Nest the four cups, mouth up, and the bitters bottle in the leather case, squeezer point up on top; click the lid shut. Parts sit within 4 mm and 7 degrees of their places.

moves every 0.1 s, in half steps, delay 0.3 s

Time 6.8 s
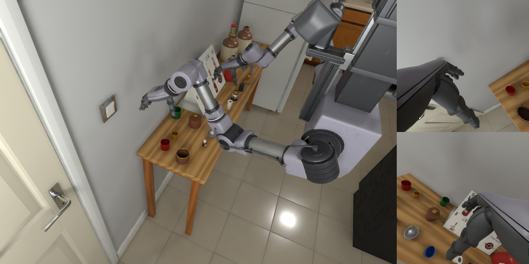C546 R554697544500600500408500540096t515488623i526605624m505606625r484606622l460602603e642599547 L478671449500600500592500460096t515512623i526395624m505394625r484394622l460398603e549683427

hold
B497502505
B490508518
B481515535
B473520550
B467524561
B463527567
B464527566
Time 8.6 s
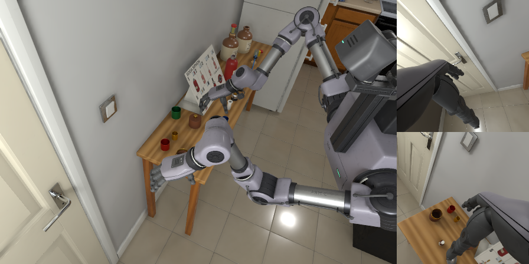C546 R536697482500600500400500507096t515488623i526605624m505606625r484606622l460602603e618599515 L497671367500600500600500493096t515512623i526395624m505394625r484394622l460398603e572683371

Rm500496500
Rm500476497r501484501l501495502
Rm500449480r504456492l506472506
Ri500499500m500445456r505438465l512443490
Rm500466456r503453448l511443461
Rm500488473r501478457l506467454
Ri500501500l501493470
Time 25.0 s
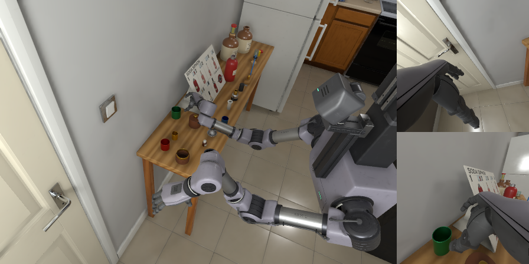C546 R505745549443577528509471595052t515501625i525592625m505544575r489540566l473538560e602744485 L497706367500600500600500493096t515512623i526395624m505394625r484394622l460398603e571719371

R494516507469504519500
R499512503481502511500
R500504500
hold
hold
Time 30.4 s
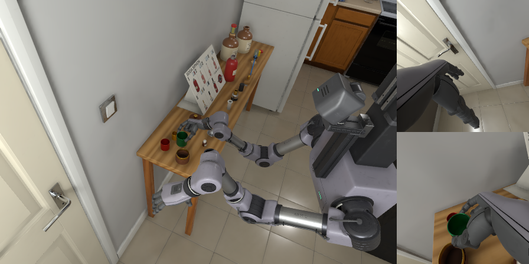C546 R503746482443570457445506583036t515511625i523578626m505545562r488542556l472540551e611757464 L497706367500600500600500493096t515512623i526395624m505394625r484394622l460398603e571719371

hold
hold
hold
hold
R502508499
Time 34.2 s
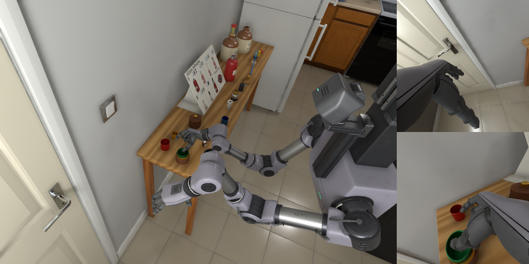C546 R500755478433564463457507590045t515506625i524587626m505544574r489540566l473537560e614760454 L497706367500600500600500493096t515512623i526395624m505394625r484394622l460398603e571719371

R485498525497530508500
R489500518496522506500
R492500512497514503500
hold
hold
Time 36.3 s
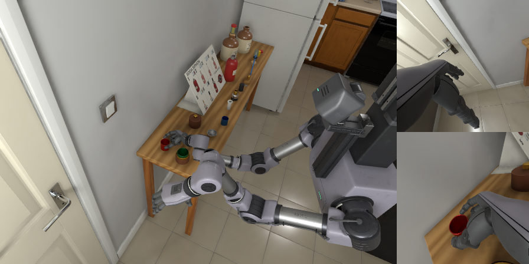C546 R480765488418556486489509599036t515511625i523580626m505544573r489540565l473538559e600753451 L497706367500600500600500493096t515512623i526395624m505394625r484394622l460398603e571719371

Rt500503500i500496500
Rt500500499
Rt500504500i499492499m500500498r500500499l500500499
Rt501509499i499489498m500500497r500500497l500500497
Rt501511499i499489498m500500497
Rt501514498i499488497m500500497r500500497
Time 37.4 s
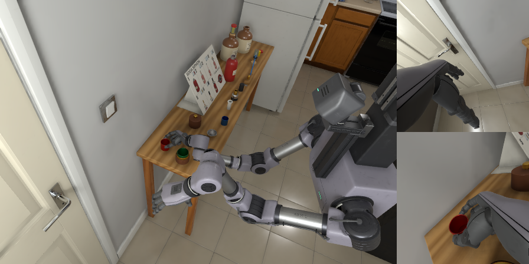C546 R480765488418556486489509599029t514515624i523574626m505544569r489540562l473538556e600753451 L497706367500600500600500493096t515512623i526395624m505394625r484394622l460398603e571719371

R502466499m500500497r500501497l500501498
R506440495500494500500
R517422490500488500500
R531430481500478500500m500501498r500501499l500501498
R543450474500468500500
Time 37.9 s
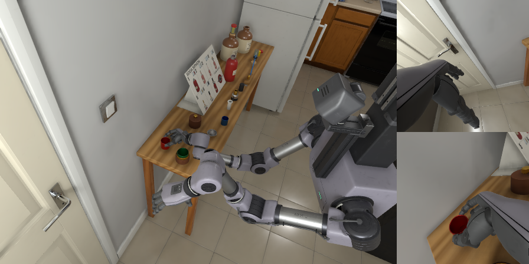C546 R481760488418556486489509599029t514515625i523574626m505544565r488541557l473538553e600752451 L497706367500600500600500493096t515512623i526395624m505394625r484394622l460398603e571719371

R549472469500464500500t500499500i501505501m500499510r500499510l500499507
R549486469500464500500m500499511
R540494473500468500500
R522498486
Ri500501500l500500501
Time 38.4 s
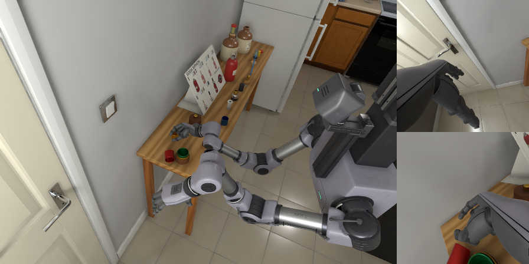C546 R491746480424556466465509593018t516523624i522568625m505543568r489540561l473538555e605756453 L497706367500600500600500493096t515512623i526395624m505394625r484394622l460398603e571719371

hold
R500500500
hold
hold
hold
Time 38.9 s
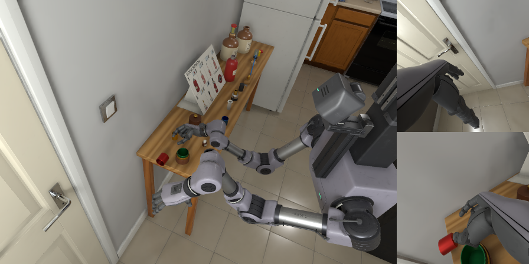C546 R495746477428556458455509589025t515519624i523574626m505544574r489540566l473538560e610758455 L497706367500600500600500493096t515512623i526395624m505394625r484394622l460398603e571719371

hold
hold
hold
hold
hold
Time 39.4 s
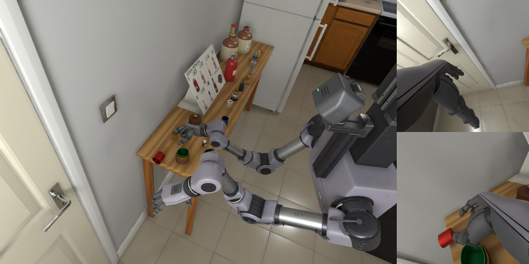C546 R495746477428556458455509589025t515519624i523574626m505544574r489540566l473538560e610758455 L497706367500600500600500493096t515512623i526395624m505394625r484394622l460398603e571719371

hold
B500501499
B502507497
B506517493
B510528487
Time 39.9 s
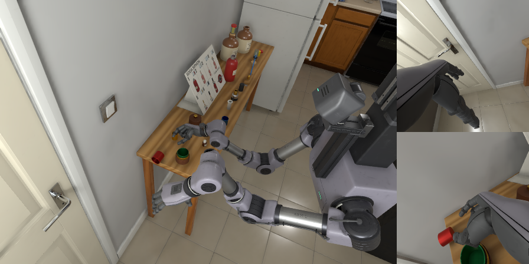C546 R495746477428556458455509589025t515519624i523574626m505544574r489540566l473538560e610758455 L497706367500600500600500493096t515512623i526395624m505394625r484394622l460398603e571719371

B513538482
B516546479
B519554475
B521559473
B522563471
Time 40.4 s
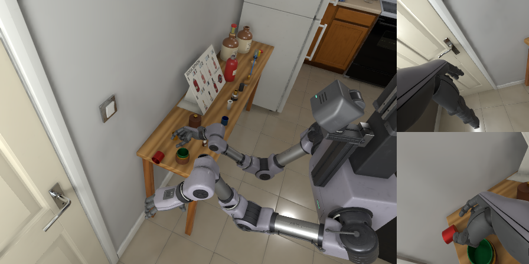C546 R494746472426556461459509591025t515519624i523574626m505544574r489540566l473538560e608758447 L491706361500600500599500489096t515512623i526395624m505394625r484394622l460398603e566719363

B522562471
B522563470
B522560472
B520556474
B518552476
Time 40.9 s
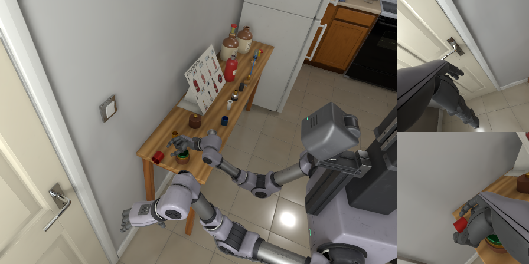C546 R488746455422556470470509595025t515519624i523574626m505544574r489540566l473538560e597758416 L472706346500600500597500477096t515512623i526395624m505394625r484394622l460398603e546719338

B515544480
B512535484
B508525488
B505514493
hold
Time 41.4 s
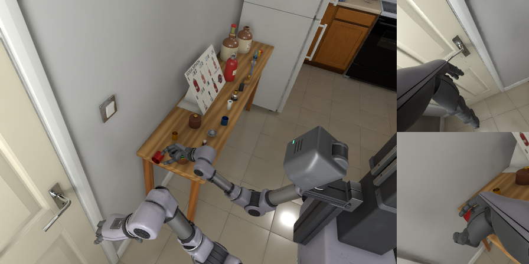C546 R482746444420556476477509597025t515519624i523574626m505544574r489540566l473538560e589758398 L458706336500600500595500470096t515512623i526395624m505394625r484394622l460398603e533719324

hold
hold
hold
hold
hold
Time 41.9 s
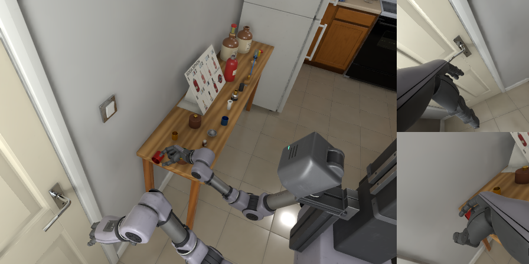C546 R481746443420556478479509597025t515519624i523574626m505544574r489540566l473538560e586758393 L455706335500600500595500468096t515512623i526395624m505394625r484394622l460398603e528719320

hold
R499500503505498496500t500498500i500502500
R495500504509496491500t500494500i501506500
R490502507515492484500t500491500i501509500
R489504509521490479500t500489500i501511500
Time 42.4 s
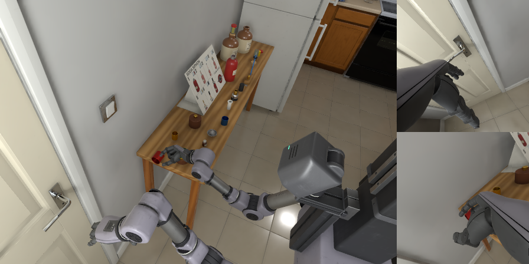C546 R481746443420556478479509597025t515519624i523574626m505544574r489540566l473538560e587758393 L455706335500600500595500468096t515512623i526395624m505394625r484394622l460398603e528719321

R487502510524488476500i501508500
R487504510526488475500t500495500
R487502510526488475500
R487502510526488475500
R485504511526488475500
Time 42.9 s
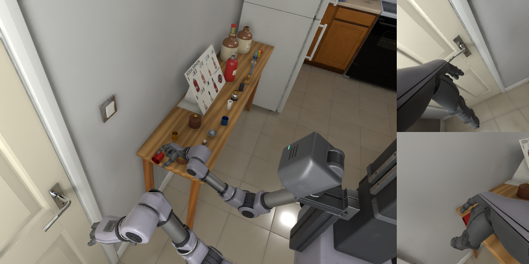C546 R479747445433572482471496596043t515507624i524586626m505544574r489540566l473538560e581755394 L455706335500600500595500468096t515512623i526395624m505394625r484394622l460398603e528719320

R486506508526488475500
R486504508526488475500
R486504508526486475500
R486504508526488475500
R487506510526488475500
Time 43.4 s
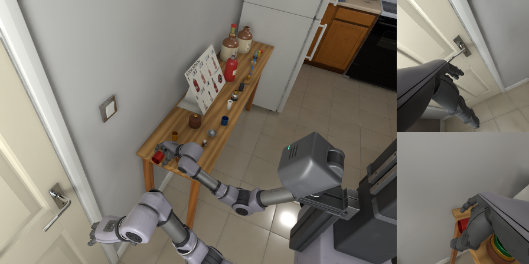C546 R476749449454589495458483589045t515505624i524587626m505544574r489540566l473538560e573750394 L455706335500600500595500468096t515512623i526395624m505394625r484394622l460398603e528719320

R486506508526488475500
R484506509526488475500
R486506508526488475500
R486508508526488475500
R486508508526486475500
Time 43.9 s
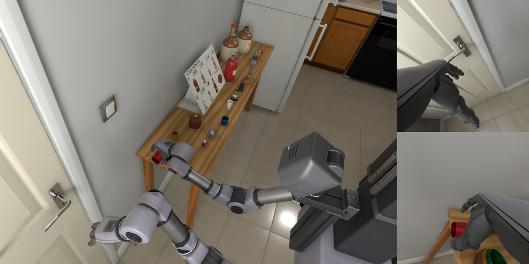C546 R473751452475596513443475578045t515505624i524587626m505544574r489540566l473538560e566744393 L455706335500600500595500468096t515512623i526395624m505394625r484394622l460398603e528719320

R486508508526486475500
R486508508526488475500
R488510508526488475500
R488508508526488475500
R489508509525488478500
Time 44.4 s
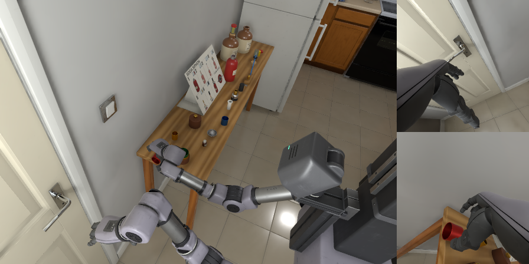C546 R471753455495594534428473564045t515505624i524587626m505544574r489540566l473538560e561739392 L455706335500600500595500468096t515512623i526395624m505394625r484394622l460398603e528719320

R492506506517492484500
R495504502510494489500
R496502502506496495500
hold
hold
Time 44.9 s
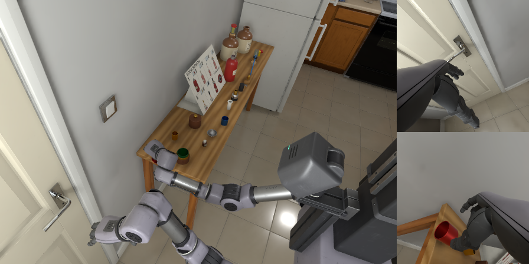C546 R468754458509585552417478551045t515505624i524587626m505544574r489540566l473538560e557735391 L455706335500600500595500468096t515512623i526395624m505394625r484394622l460398603e528719321

hold
R503510501
R504522505
R508538507500498500500
R506546508
R506544508
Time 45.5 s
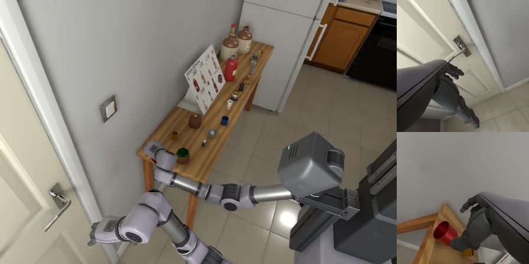C546 R468755458510583554416477550045t515505624i524587626m505544574r489540566l473538560e557735391 L455706335500600500595500468096t515512623i526395624m505394625r484394622l460398603e528719320

R503536507
R501528506500498500500
R500522504
hold
R501504502
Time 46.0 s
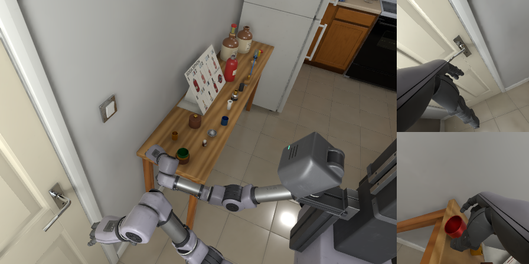C546 R470766460509583554416478549045t515505624i524587626m505544574r489540566l473538560e560738392 L455706335500600500595500468096t515512623i526395624m505394625r484394622l460398603e528719320

R500500500
Rt500504500i500498500
Rt500508500i499494500
Rt500510500i499491500
Rt500510500i499489500
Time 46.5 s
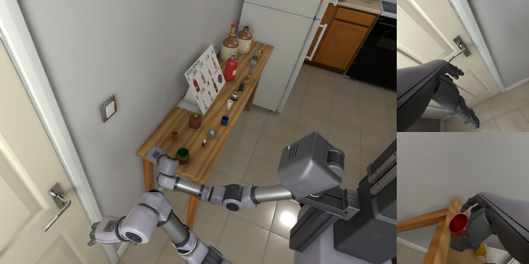C546 R470769461509583554415478548045t515505624i524587626m505544574r489540566l473538560e560738393 L455706335500600500595500468096t515512623i526395624m505394625r484394622l460398603e528719320

Rt500503500i500497500r500500499
Rt500496500i500499500r500499500
Rt500503500i499493499m500500499r500500499l500500499
Rt501511499i499485498m500500497r500500497l500500497
Rt501518498i498482496
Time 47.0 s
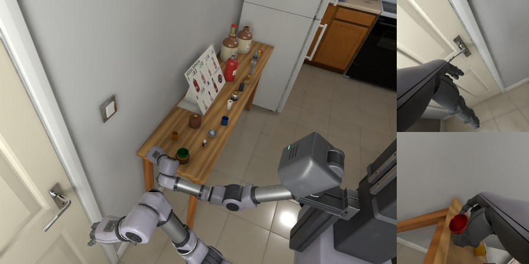C546 R470768461509583554415478548031t515515624i523578626m505544574r489540566l473538560e560738393 L455706335500600500595500468096t515512623i526395624m505394625r484394622l460398603e528719320

Rm500500497r500500497
Rt502520497i499483496m500500497r500500497l500500498
Rm500500497l500500498
Rm500500497r500500497l500500498
Rt504518497m500500497r500501497l500500498
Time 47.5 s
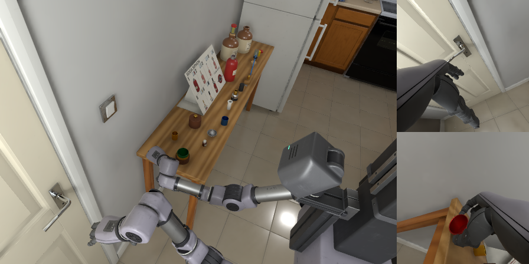C546 R470768461509583554415478548029t514514625i523574625m505544571r489540563l473538557e560738393 L455706335500600500595500468096t515512623i526395624m505394625r484394622l460398603e528719320

hold
R500494500t504516498i499485497m500500497r500501498l500501498
R500484500t503516498i499486497m500500497r500501498l500501498
R503470501497502503500
R506458504491504509500t502515498m500501498r500501499l500501499
R510454507485508516500i499486497r500501499l500501499
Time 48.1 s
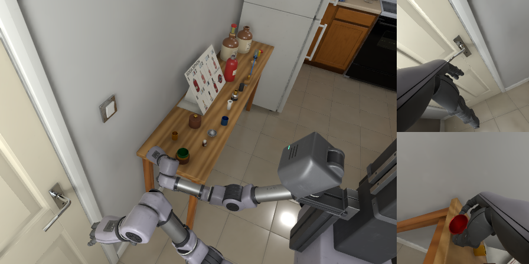C546 R470768461509583554415478548029t514515624i523574626m505544566r488541558l473538553e560738393 L455706335500600500595500468096t515512623i526395624m505394625r484394622l460398603e528719320

R514458507479510521500
R519466507475512522500l500501499
R519470509475512522500
R519472509478512523500
R517470508476514524500
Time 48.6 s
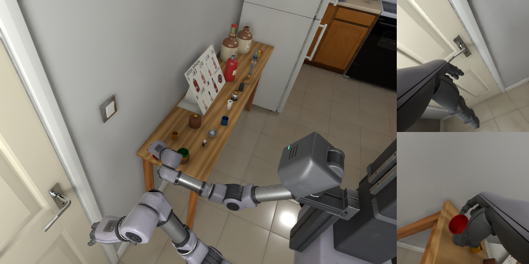C546 R471759461502589545420474555030t515514625i523574626m505545563r488543556l472540551e561739394 L455706335500600500595500468096t515512623i526395624m505394625r484394622l460398603e528719320

R519472507476514524500
R519474509475512522500
R522476510475512522500
R524476509476512524500
R526482510476512524500
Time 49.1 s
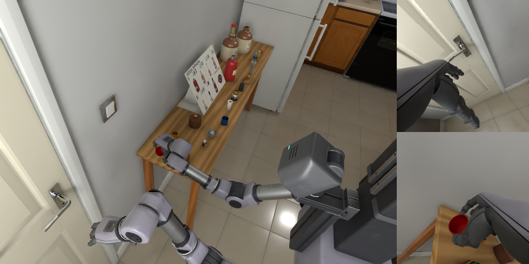C546 R476750462483596523436472571030t515514625i523574626m505545562r488543556l472540551e567743400 L455706335500600500595500468096t515512623i526395624m505394625r484394622l460398603e528719320

R528486509476512524500
R529488511476512524500
R530490513476512524500
R534494513473512523500
R536498512473512523500
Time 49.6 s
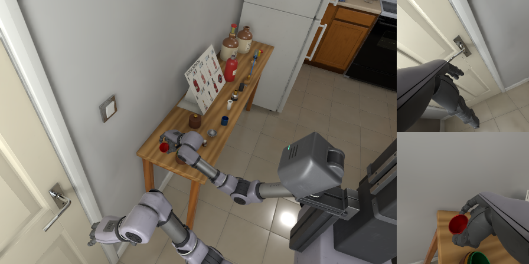C546 R482745464463593504450476583030t515514624i523574626m505545562r488543556l472540551e575747406 L455706335500600500595500468096t515512623i526395624m505394625r484394622l460398603e528719320

R538502511476512524500
R538504511476512524500
R539506513476512524500
R539506513476512524500
R541506512476512524500
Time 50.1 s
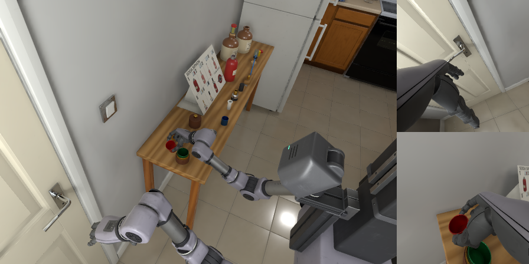C546 R490744466445583491463486592030t515514624i523574626m505545562r488543556l472540551e587751413 L455706335500600500595500468096t515512623i526395624m505394625r484394622l460398603e528719320

R540506510476512524500
R535506510477510522500
R530506508480510518500
R523510507484508514500
R514514502491504509500
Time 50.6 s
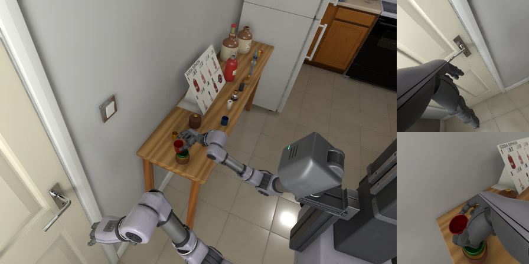C546 R500745469426565481475500597030t515514624i523574626m505545562r488543556l472540551e607754422 L455706335500600500595500468096t515512623i526395624m505394625r484394622l460398603e528719320

R508514503496502506500
hold
hold
hold
hold
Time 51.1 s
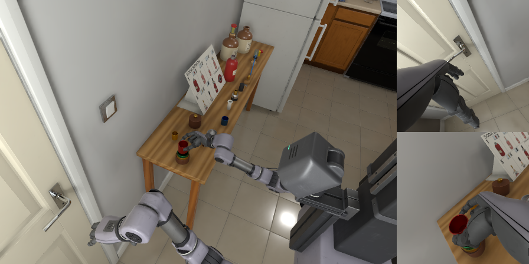C546 R505747470418554479481509598030t515514624i523574626m505545562r488543556l472540551e619753425 L455706335500600500595500468096t515512623i526395624m505394625r484394622l460398603e528719320

R500506496
R499512494
R499520494
R499526498
R501534502
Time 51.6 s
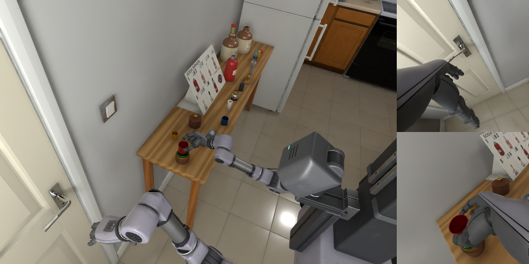C546 R505748470418553479481509598030t514515624i523574626m505545562r488543556l472540551e619754425 L455706335500600500595500468096t515512623i526395624m505394625r484394622l460398603e528719320

R500538504
R501534502
R500520500t501511498i499490498
R498510501t501504500i500497500
Rt500499500i500501500
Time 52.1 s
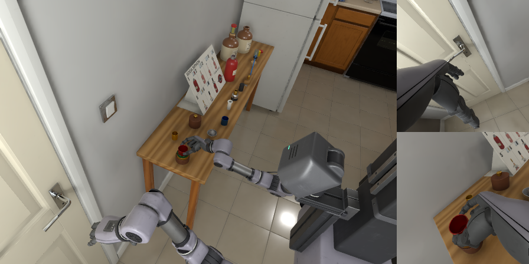C546 R505756470418553479481509598030t515514624i523574626m505545562r488543556l472540551e620756422 L455706335500600500595500468096t515512623i526395624m505394625r484394622l460398603e528719320

hold
Ri500501500
Rt500499500
Rt500497500i500504500m500499502r500499502l500499501
Rt501497500i501505500m500499506r500499505l500499504
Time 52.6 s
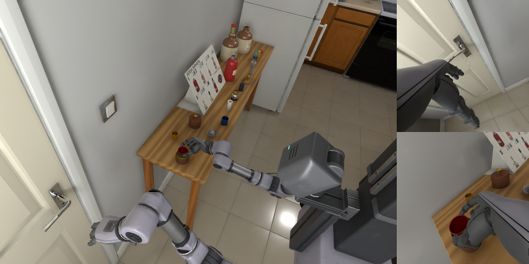C546 R505758470418553479481509598032t514513624i523576626m505545562r488543556l472540551e620756421 L455706335500600500595500468096t515512623i526395624m505394625r484394622l460398603e528719320

Rt501499500m500498507r500497506l500499505
Rm500499507r500498506l500499505
Rt500501500m500500506r500499505l500499504
Rr500500504l500499504
hold
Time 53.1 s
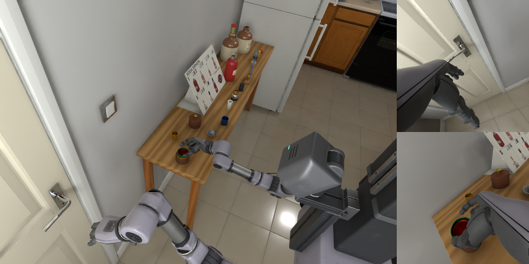C546 R505758470418553479481509598036t515511624i524580626m505543569r489540561l473539555e620756421 L455706335500600500595500468096t515512623i526395624m505394625r484394622l460398603e528719320

hold
R503484501m500500501
R507468506499504498500t500498500i500502500
R529470524499516498500i500503500
R550484543499530498500
R564496554498536496500
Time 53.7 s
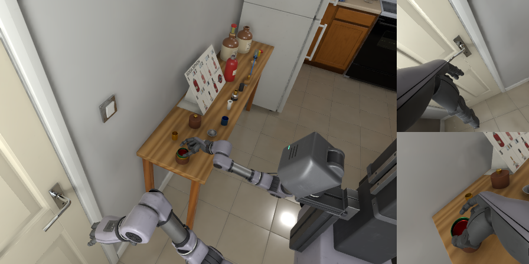C546 R505756470418553479481509598036t515511624i524581626m505543574r489540566l473538559e620755422 L455706335500600500595500468096t515512623i526395624m505394625r484394622l460398603e528719320

R568500557498538496500
R565500556498538496500
R562500555498538496500
R563502557498538496500
R563502557498538496500
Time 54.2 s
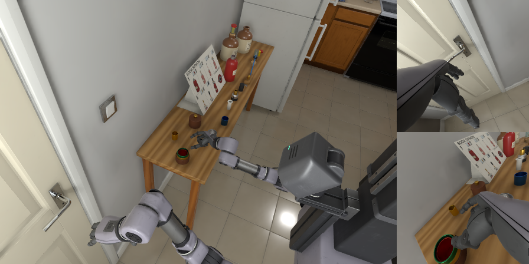C546 R520753483417556502509511599039t515510624i524583626m505543574r489540566l473538559e631751429 L455706335500600500595500468096t515512623i526395624m505394625r484394622l460398603e528719320

R563502557498538496500
R563502557498538495500
R563502557498538495500
R563502557498538496500
R564502559498540496500
